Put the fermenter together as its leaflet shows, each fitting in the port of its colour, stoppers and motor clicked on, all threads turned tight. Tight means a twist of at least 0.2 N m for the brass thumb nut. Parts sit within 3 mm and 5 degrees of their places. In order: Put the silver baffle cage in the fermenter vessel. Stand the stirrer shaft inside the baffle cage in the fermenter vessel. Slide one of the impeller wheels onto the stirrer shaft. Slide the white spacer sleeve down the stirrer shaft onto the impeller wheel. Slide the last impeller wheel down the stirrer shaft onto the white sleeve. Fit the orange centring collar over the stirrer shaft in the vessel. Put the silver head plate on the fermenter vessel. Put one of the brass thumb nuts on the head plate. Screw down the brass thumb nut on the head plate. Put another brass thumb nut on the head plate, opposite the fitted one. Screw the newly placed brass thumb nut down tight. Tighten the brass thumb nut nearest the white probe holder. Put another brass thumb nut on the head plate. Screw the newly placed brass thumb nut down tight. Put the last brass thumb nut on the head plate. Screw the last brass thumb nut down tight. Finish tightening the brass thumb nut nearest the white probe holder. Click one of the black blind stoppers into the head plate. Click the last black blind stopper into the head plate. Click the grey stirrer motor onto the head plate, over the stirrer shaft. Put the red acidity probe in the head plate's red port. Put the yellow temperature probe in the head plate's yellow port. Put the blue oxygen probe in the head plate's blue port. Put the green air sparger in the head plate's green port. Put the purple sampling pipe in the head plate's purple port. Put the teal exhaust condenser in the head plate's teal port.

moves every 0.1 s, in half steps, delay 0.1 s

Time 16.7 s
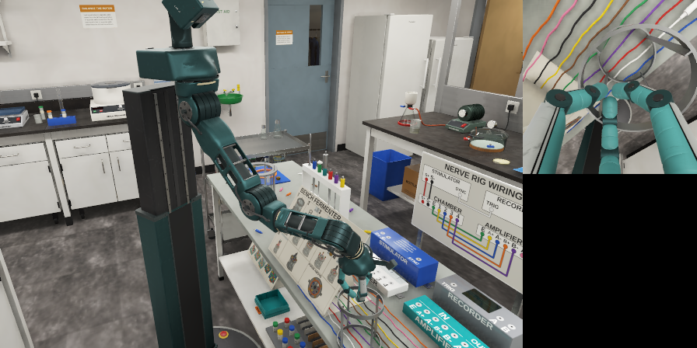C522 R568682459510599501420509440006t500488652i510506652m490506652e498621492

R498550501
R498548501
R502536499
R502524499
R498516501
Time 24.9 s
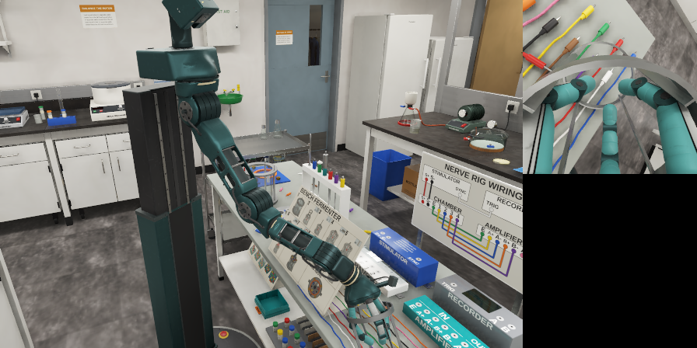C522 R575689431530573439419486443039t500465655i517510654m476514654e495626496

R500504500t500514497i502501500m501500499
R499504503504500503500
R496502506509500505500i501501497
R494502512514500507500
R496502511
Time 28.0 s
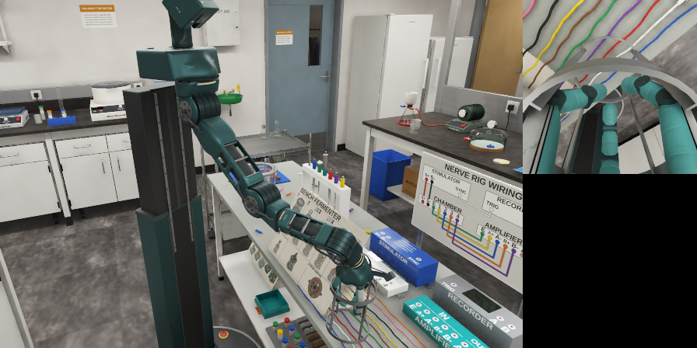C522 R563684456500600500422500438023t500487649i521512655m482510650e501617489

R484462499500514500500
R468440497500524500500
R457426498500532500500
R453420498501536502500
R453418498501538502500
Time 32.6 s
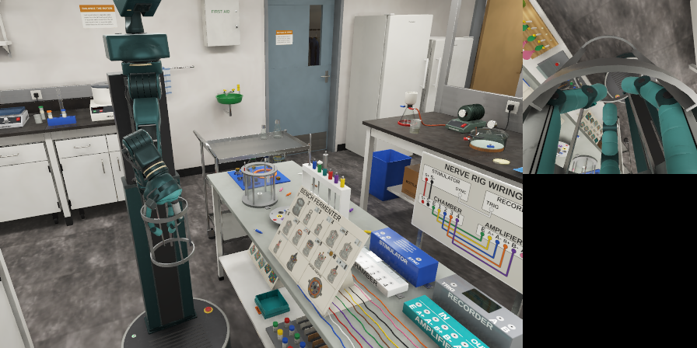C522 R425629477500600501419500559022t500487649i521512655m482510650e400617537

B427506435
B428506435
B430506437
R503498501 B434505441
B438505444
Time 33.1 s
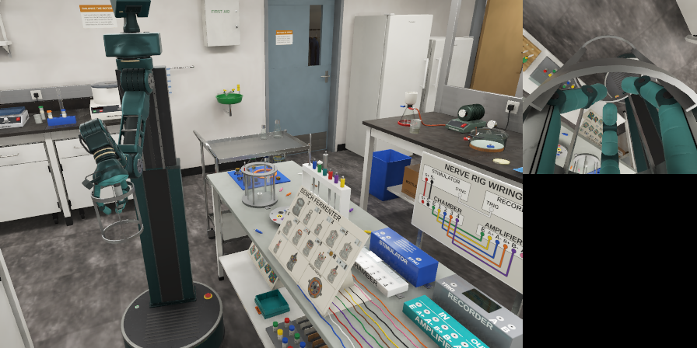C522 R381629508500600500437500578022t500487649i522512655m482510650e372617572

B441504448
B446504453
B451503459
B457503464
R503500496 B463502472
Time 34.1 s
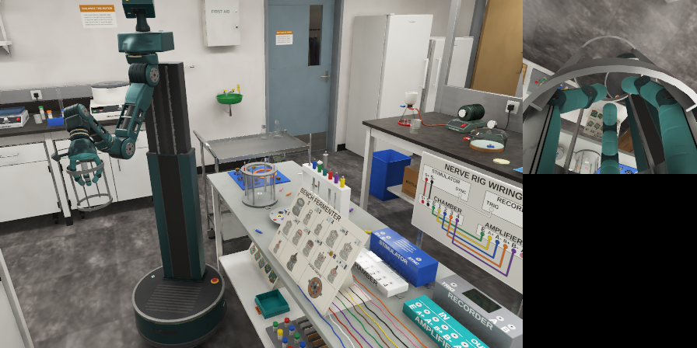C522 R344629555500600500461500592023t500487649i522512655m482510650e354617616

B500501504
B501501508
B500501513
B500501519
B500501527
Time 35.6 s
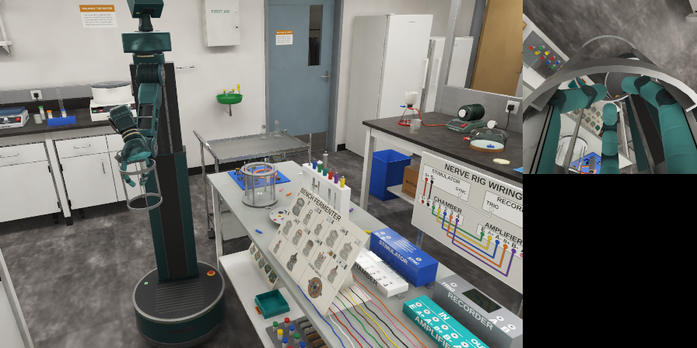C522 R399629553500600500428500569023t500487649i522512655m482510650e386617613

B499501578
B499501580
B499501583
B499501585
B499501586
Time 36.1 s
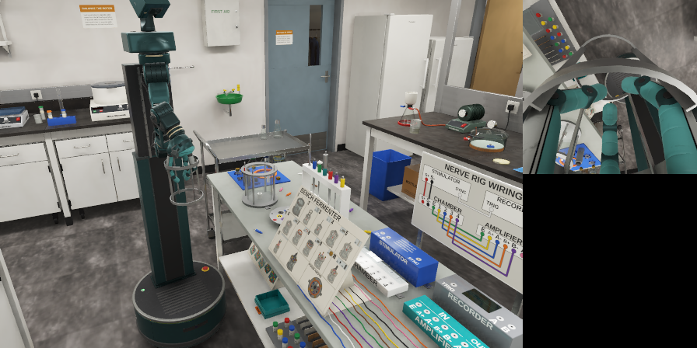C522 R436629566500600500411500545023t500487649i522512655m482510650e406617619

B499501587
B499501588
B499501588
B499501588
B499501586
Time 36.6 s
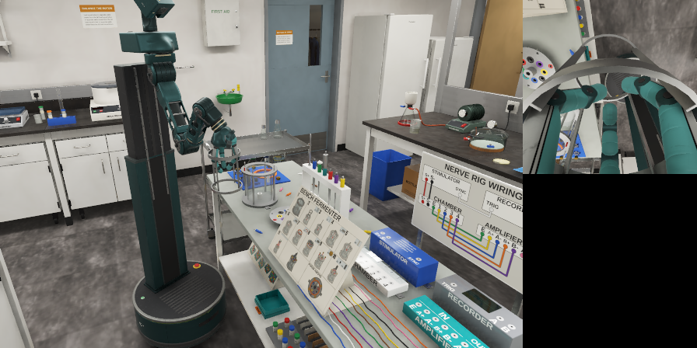C522 R471629591500600500401500514023t500487649i522512655m482510650e426617632

B499502585
B499502583
B499502581
B499502578
B499502576
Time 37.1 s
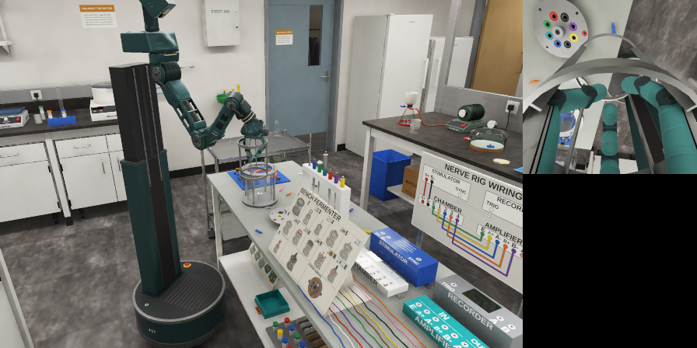C522 R495629624500600500401500483023t500487649i522512655m482510650e439617649

B498502573
B498502569
B499502566
B499502561
B498502554
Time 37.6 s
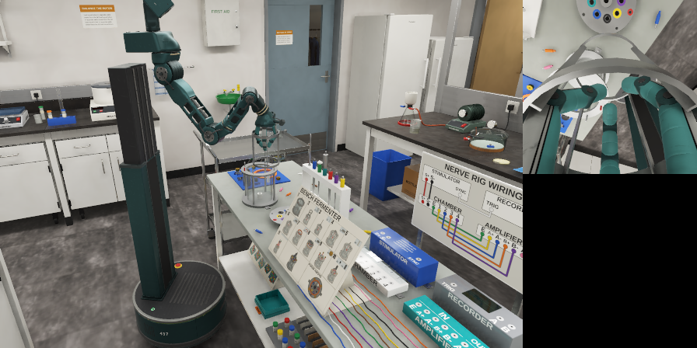C522 R506629657500600500409500458023t500487649i522512655m482510650e446617667

B498502550
B498502547
R499498498 B498502541
R499498498 B498502535
B498503529
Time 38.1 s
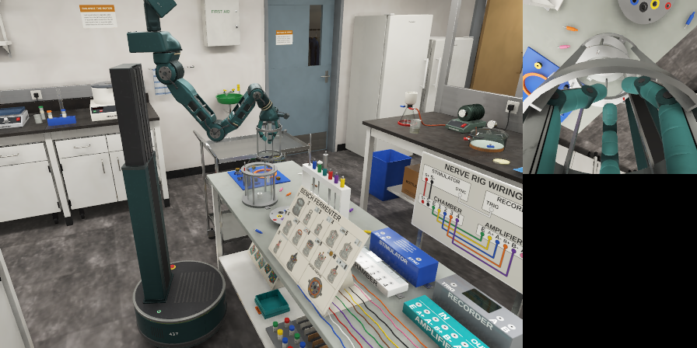C522 R509629680500600500418500443023t500487649i522512655m482510650e448617678

B498503524
B499503518
R498498496 B499503512
hold
hold
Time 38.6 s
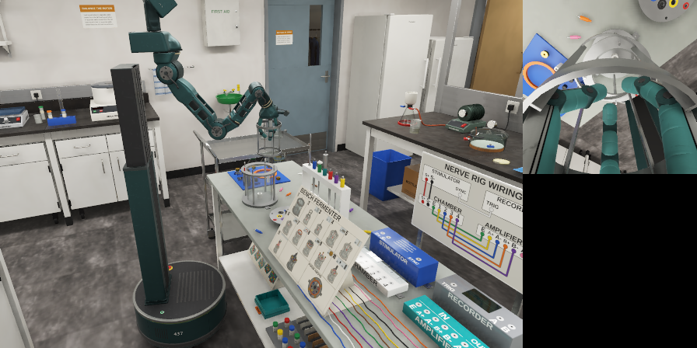C522 R509629689500600500422500438023t500487649i522512655m482510650e448617682

hold
R488504499 B500500500
R478514500497500499500
R462530498494502496500
R450544497494502496500
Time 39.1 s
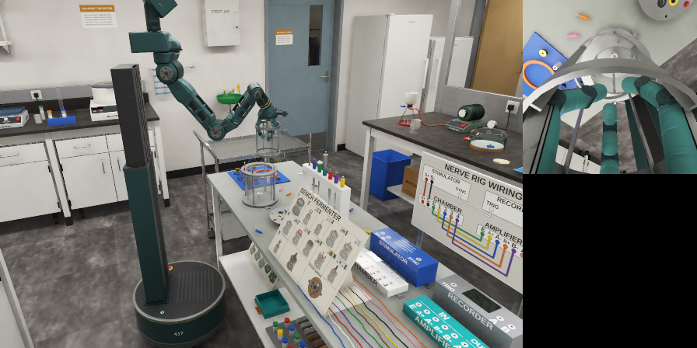C522 R506631688501600499422500438023t500487649i522512655m482510650e443621683

R450546497496500495500
R461542496496500497500
R479536497
R493530499
hold
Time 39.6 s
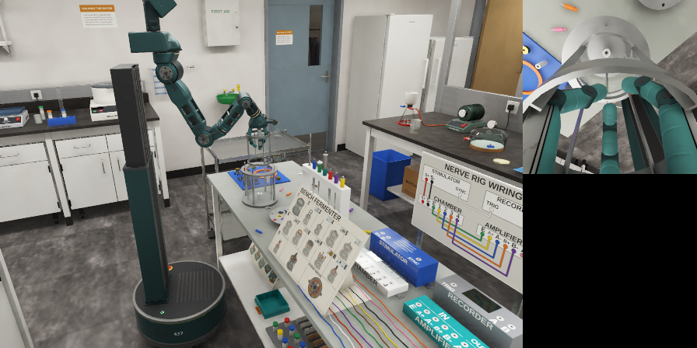C522 R496642687504600495421500438023t500487649i522512655m482510650e430628684

R501506502
hold
hold
R498504501501498502500
R497512504502496504500
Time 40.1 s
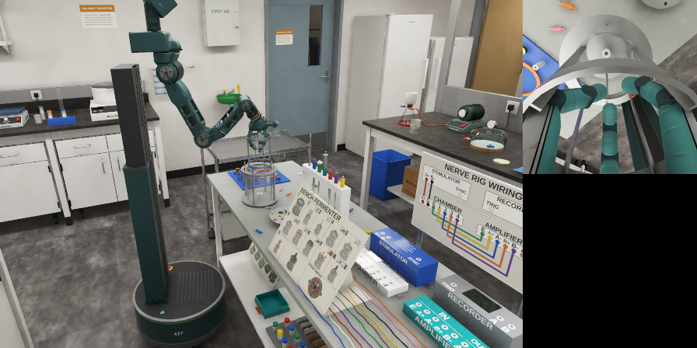C522 R496644688503600495421500438023t500487649i522512655m482510650e430628684

R498518505502496504500
R500520504501496502500
R499520503
R498520501
R499530498
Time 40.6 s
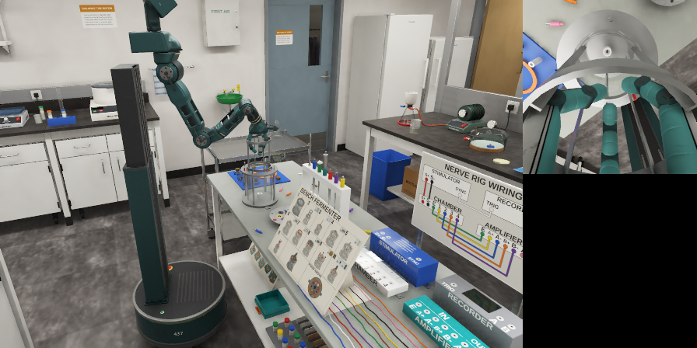C522 R496649689501600496423498436023t500487649i522512655m482510650e428629684

R499542498
R500564500
R500584500
R500594500
R500594500
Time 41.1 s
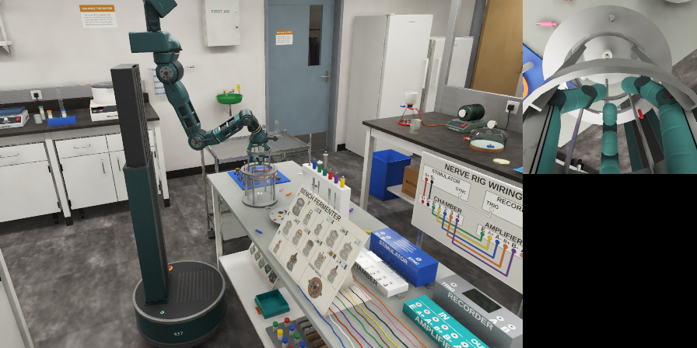C522 R496666688501600496423498436023t500487649i522512655m482510650e420632685

R500592500
R499584498
R499564498
R500540500
R500518500
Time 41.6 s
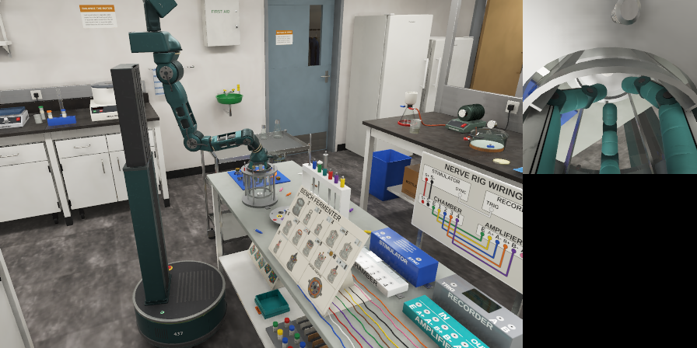C522 R496687688501600496423498436023t500487649i522512655m482510650e417633685

R498504501
hold
hold
R500502500
R500504500
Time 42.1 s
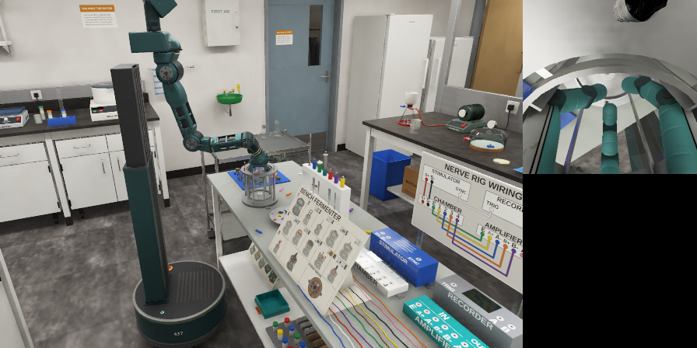C522 R496689688501600496423499436023t500487649i522512655m482510650e416633685

R500506500
R500506500
R500504500
hold
hold
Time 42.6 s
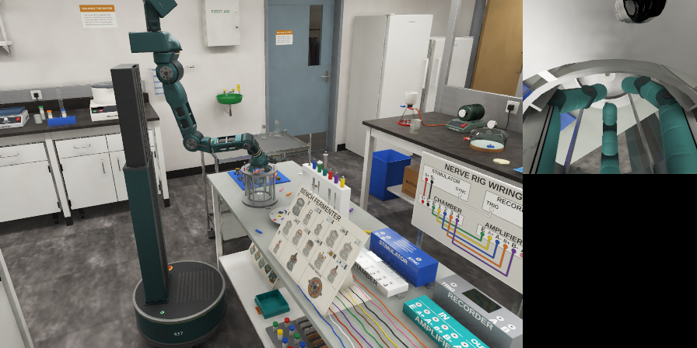C522 R496691688501600496423498436023t500487649i522512655m482510650e416633685

Ri498499499
Ri499500500
Ri501500500
Rt500498500i503502500m499501500
Rt500497500i504502500m498501500
Rt500496500i504503500m497502500
Rt500490501i509505500m492505501
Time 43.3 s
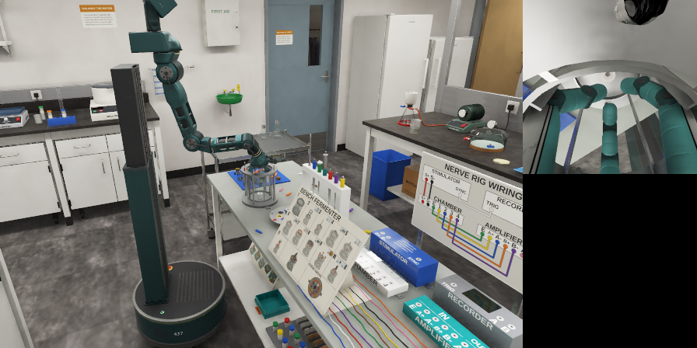C522 R496691688501600496423499436021t500487648i520512654m483510650e416633685

Rt500483503i514508499m483510502
Rt500472504i516509499m479512503
Rt500461503i527515498m468518502
Rt500484506i505503503m494504504
R503498501t500515502i489493501m509495501
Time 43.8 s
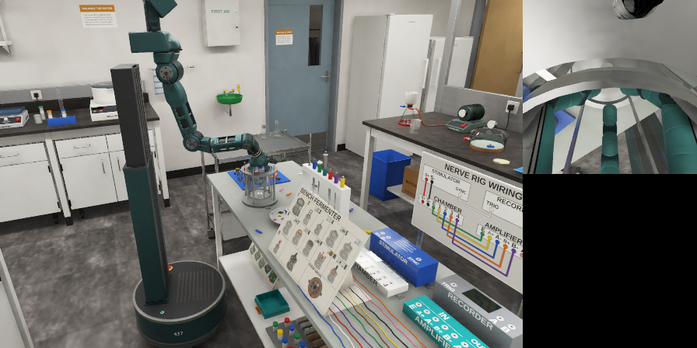C522 R496691688501600496423498436030t500478651i520511651m479512652e416633685

Ri490494501m509495501
Rt500516499m509495501
Rt500503500m509495499
Rt500498501i498499500m504497499
Rm502499499
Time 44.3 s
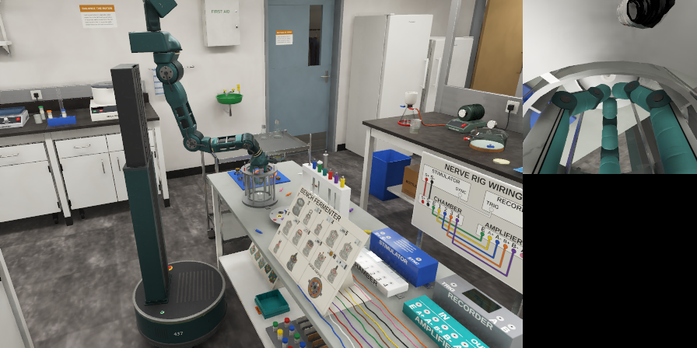C522 R496690688501600496423499436004t500491653i510506652m491505653e416633685

hold
hold
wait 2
R500478500t500499499
R500454500t500498499i501500500
R500426500
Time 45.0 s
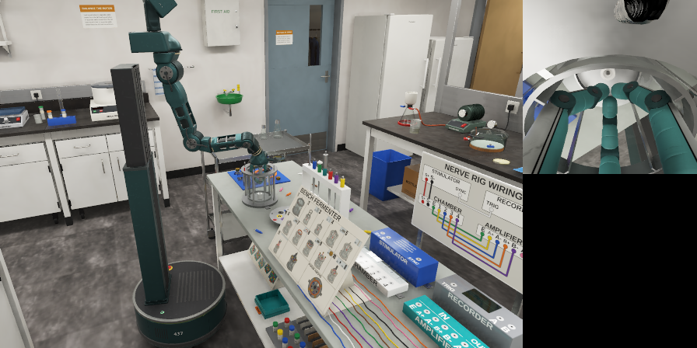C522 R496686688501600496423499436005t500490653i510505652m490506652e416633685

R500408500
R500406500
R504418500
R524436504
R546448509502498499500
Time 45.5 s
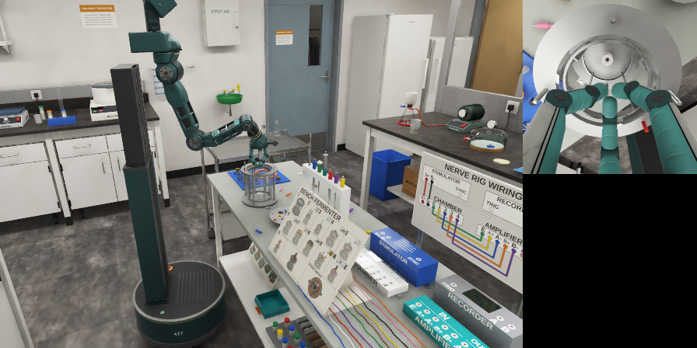C522 R498664688502600496423499436007t500488652i510506653m490506652e423631684

R570450513501498497500
R585444515502498495500
R590440517502500495500
R590440517502500495500
R590440517503500492500
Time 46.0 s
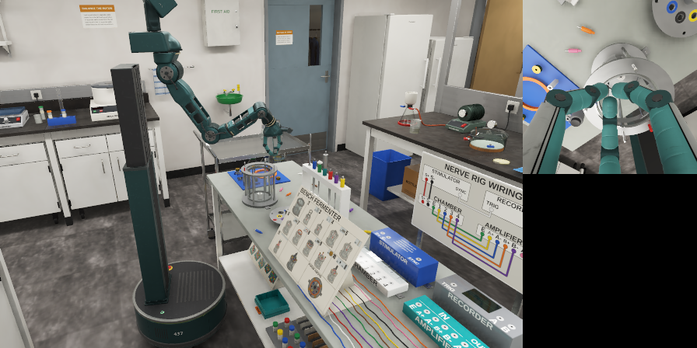C522 R520649693505600498424503435007t500488652i510506653m490506652e444621685

R590438517503500492500
R592438516503500492500
R592440516501500493500
R590440517501500493500
R590440517503500492500
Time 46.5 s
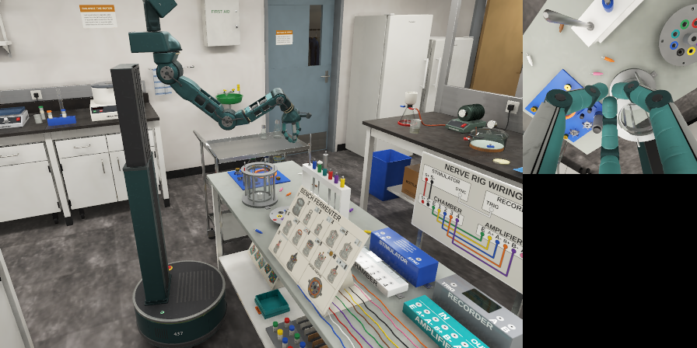C522 R544633697511599500424508435007t500488652i510506653m490506652e464602686

R583444516503502492500
R573452514
R553472510502500495500
R534490506
R516506501
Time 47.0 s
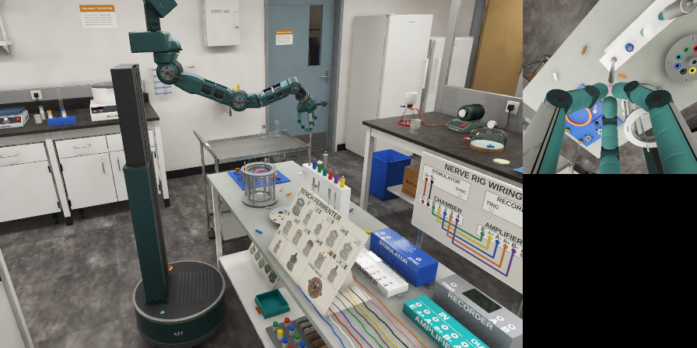C522 R561623701514599501424512436007t500488652i510506653m490506652e475583688

R504512500
hold
R500504500
hold
hold
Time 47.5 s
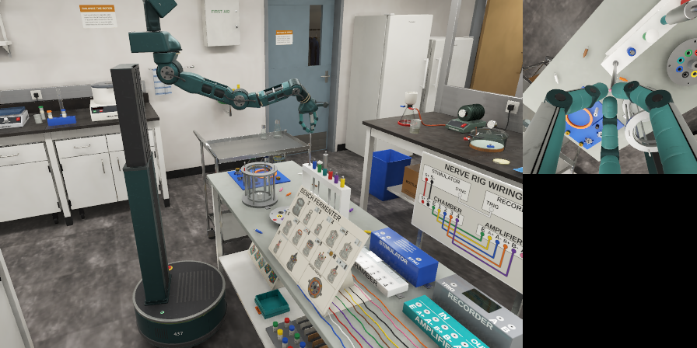C522 R562625701515599501424513436007t500488652i510506653m490506652e475583688

hold
hold
hold
R500502500
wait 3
R498506496t500494500i505503500m495503500
R497516495499502498500t500490500i508505500m491505500
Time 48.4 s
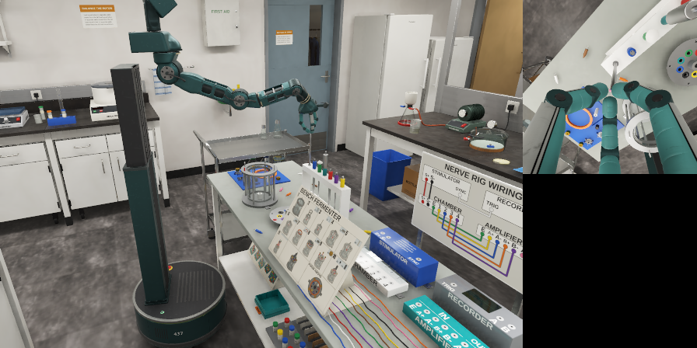C522 R562626700515599501424513436008t500487652i511506652m489506652e475583688

R498532496
R499544498m495503500
R500550500
R500550500
R500540500
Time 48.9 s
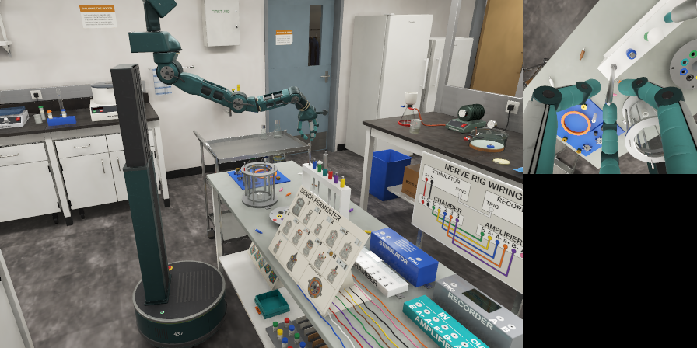C522 R562637700516599501424513436026t500479652i518510653m482511652e473587687

R500526500
R500512500
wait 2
R500500500
Rt500503500i497499500m502499500
Rt500505500i496497500m504498500
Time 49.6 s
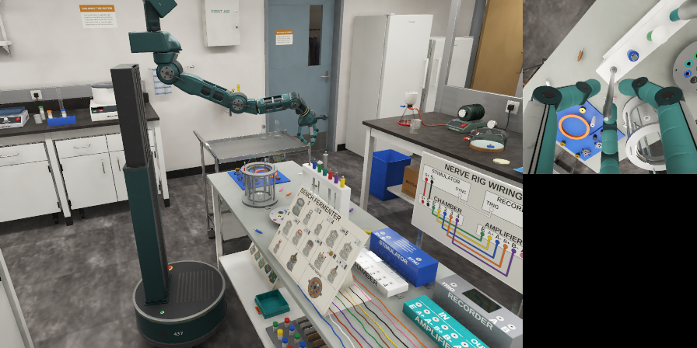C522 R562641700516599501424513436025t500479652i518510653m482510652e473587687

Rt500505500
Rt500505500i495497500m504498500
Rt500505500i495497500m504498500
Rt500505500i495497500m504498500
Rt500505500i495497500m504497500
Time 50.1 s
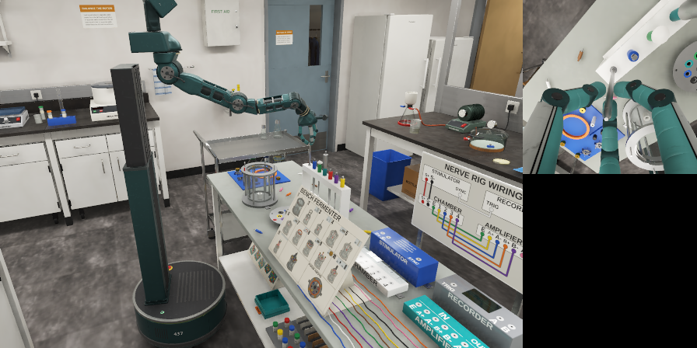C522 R562641700516599501424513436010t500487653i511506653m487507653e473587687

Rt500505500i495497500m504497500
Rt500505500i495497500m505497500
Rt500504498i494496496m505497497
Rt500512493i484491489m515491490
Rt500519487i476486480m524486481
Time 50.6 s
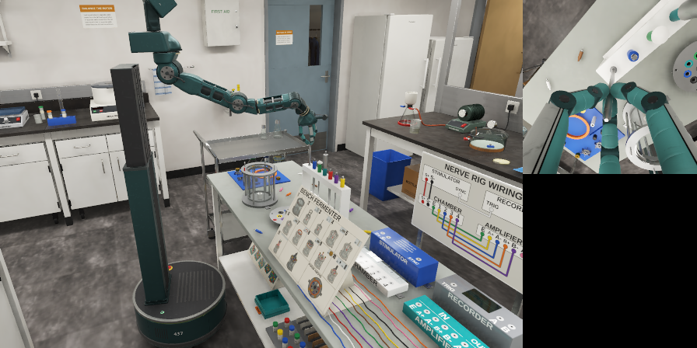C522 R561641700516599501424513436003t500491653i508505653m490506653e473587687

R500496500t500520487i474485479m526485480
R500480500m525486481
R500460500i475486480
R500446500
R496442500
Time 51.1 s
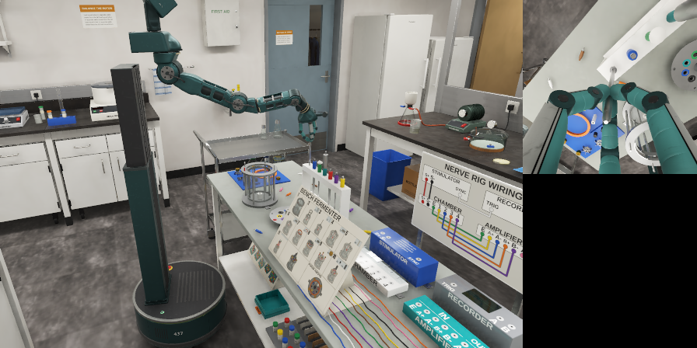C522 R562634700516599501424513436002t500491652i507504652m491505652e473587687

R479458497
R456480492501500502500
R428496488
R408498484501498502500
R394500482
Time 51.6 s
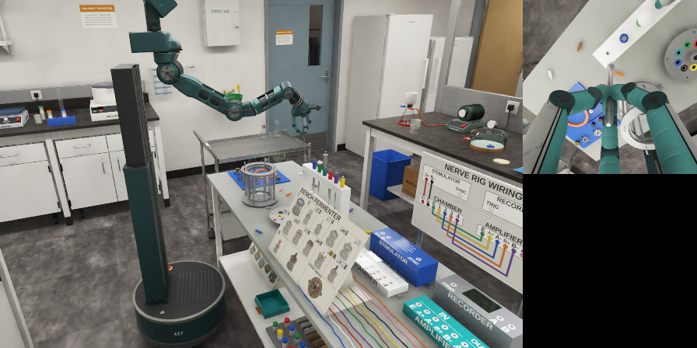C522 R548628698516599502424513436002t500492652i507504652m491505652e465600686

R392500482500500504500
R392502482
R396502481
R396502481500500504500
R395502483
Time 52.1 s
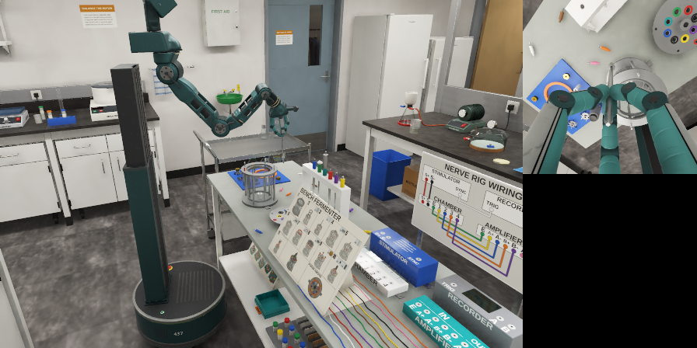C522 R520628693515599501424512436002t500492652i507504652m491505652e449617684

R397502482500500504500
R402502484
R422504488500500504500
R445512491
R471534496
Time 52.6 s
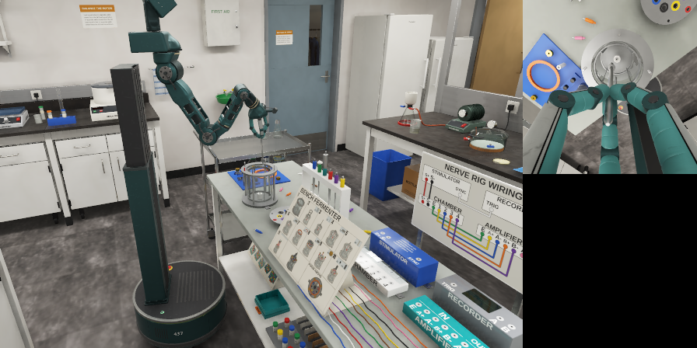C522 R497629689513599501424511436002t500492652i507504652m491505652e435626682

R490558498
R499582498
R500598500
R500602500
R500594500
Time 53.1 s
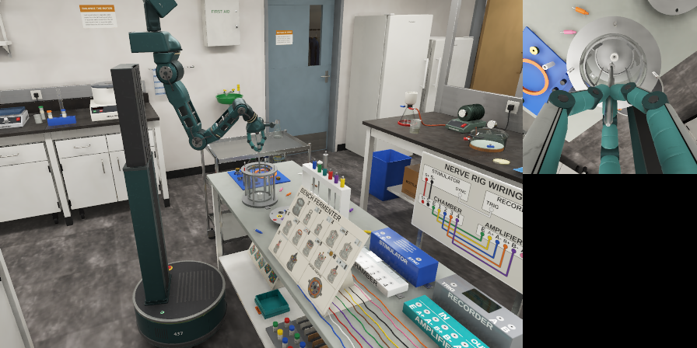C522 R496651689512599501424510436002t500492652i507504652m491505652e421632684

R500572500
R500548500
R500524500
hold
hold
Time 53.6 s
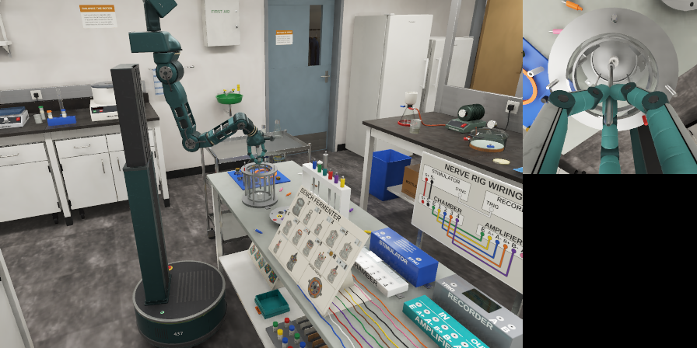C522 R496662689512599501424510436002t500492652i507504652m491505652e415633684

hold
hold
R502508499499500503500
R502514499498500505500
R503518501498500505500
R503520501498500505500
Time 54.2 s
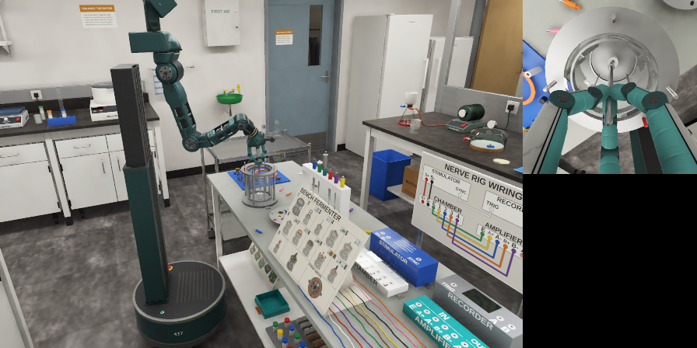C522 R496664689510600500423508436002t500492652i507504652m491505652e416633684

R502518499
R500516500
R500512500
R500510500
hold
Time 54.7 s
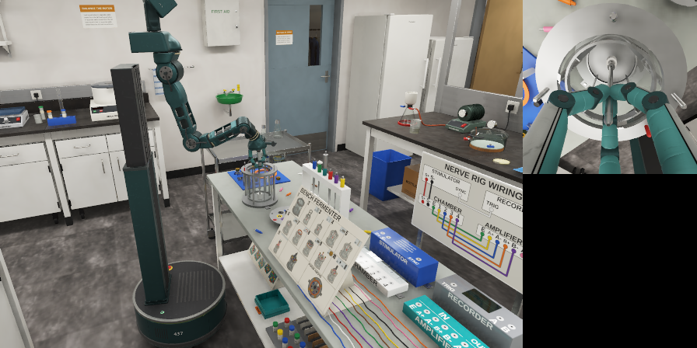C522 R496669689508600500423506436002t500492652i507504652m491505652e416633684

hold
hold
R500508500
R500516500
R498520501i475487481m525485480
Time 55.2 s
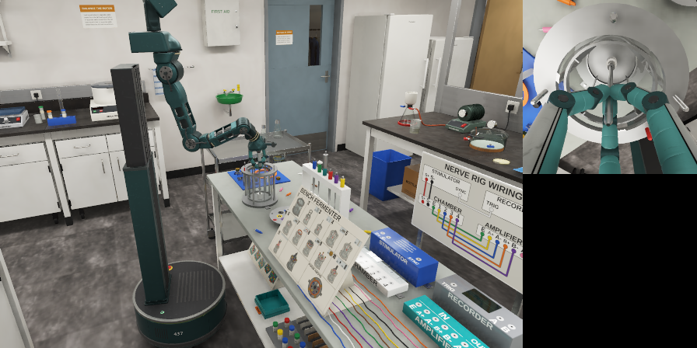C522 R496670688508600500423506436002t500492652i507504652m491505652e415633685

R498520501
R500516500
R500512500
hold
hold
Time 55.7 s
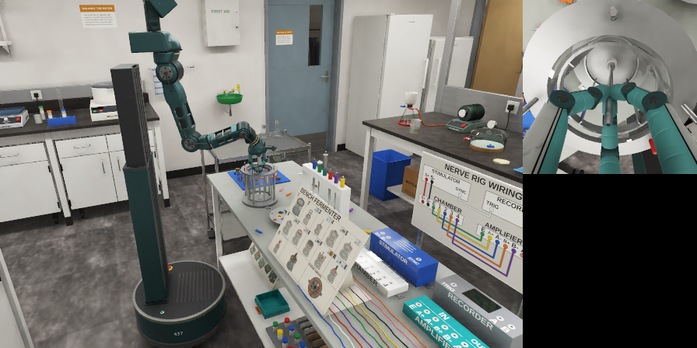C522 R496674689508600500423506436002t500492652i507504652m491505652e414633685

Rt500514491i481490486m519488486
Rt500505497i493496496m507496496
Rt500499500i501500500m499500500
Rt500499500
Rt500499500i501501500m499501500
Rt500498500i502501500m498501500
Rt500494500i506503500m495503500
Rt500492500i508505500m493504500
Ri506504500m495503500
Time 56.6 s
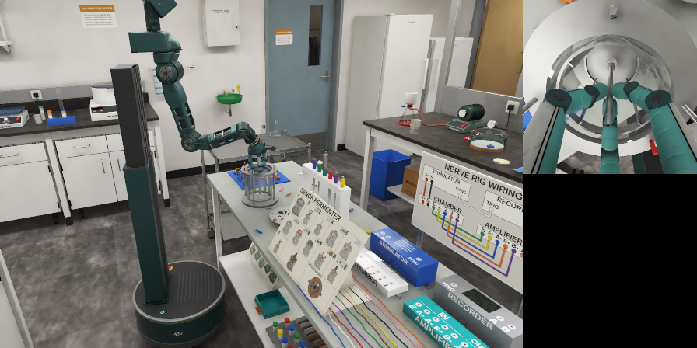C522 R496675689508600500423506436013t500486652i512507652m486508652e414633685

Rm498501500
hold
hold
R500496500
R500480500
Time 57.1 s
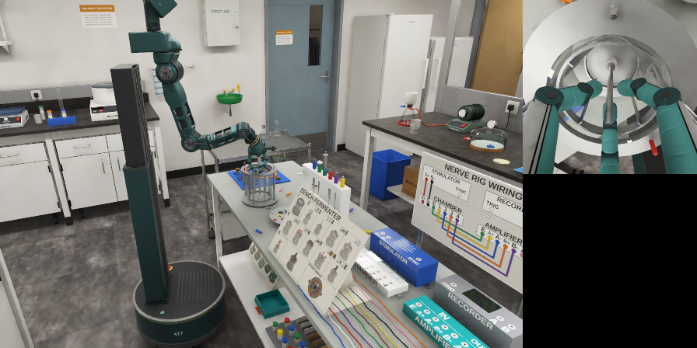C522 R496674689508600500423506436022t500481652i517510653m483510652e414633685

R500462500
R500442500
R499430503
R496442511501498502500
R490466525499494503500
